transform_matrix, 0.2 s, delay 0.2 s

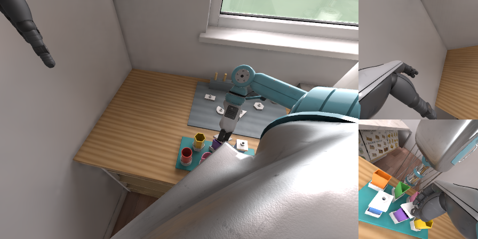R 203 -372 142, 0 -1 -100, -39 92 -1, 7, tips 15 36 124, 21 59 125, 5 58 124. L 472 -27 499, 0 0 -100, -100 0 0, 96, tips 15 12 123, 21 -106 124, 4 -106 125. Base. Head -40 54. Camera 82 -47 659, 45 -38 -81, -64 -77 0
right matrix: -0.921 -0.389 -0.003 0.203 -0.389 0.921 -0.007 -0.372 0.005 -0.006 -1.000 0.142; gripper: 0.007; thumb: 0.015 0.036 0.124; index: 0.021 0.059 0.125; middle: 0.005 0.058 0.124
left matrix: 0.001 -1.000 -0.001 0.472 -1.000 -0.001 0.000 -0.027 0.000 0.001 -1.000 0.499; gripper: 0.096; thumb: 0.015 0.012 0.123; index: 0.021 -0.106 0.124; middle: 0.004 -0.106 0.125
base: 0.000 0.000 0.000
head: -0.696 0.941

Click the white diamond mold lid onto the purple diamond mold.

right matrix: -0.940 -0.341 -0.025 0.206 -0.341 0.940 -0.006 -0.371 0.025 0.003 -1.000 0.132; gripper: 0.000; thumb: 0.016 0.046 0.121; index: 0.021 0.052 0.122; middle: 0.005 0.055 0.123
head: -0.694 0.939
